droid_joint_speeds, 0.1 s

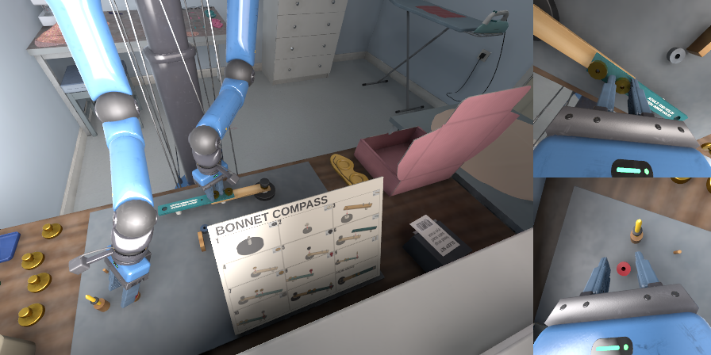R joints 8 13 73 -28 -74 -111, 544 -384 71, 15 -47 -87, -95 -31 0, 45. L joints -44 10 82 0 -92 -123, 379 -75 66, 0 0 -100, 23 -97 0, 25. Torso joints 752. Base. Camera 855 -206 689, -54 38 -75, 53 85 4

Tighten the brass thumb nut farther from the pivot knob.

[0.00, 0.00, 0.00, 0.00, 0.00, 0.00, 0.52, -0.05, 0.04, -0.05, -0.07, -0.02, -1.27, 1.00, 0.000, 0.000, 0.000, 0.00]
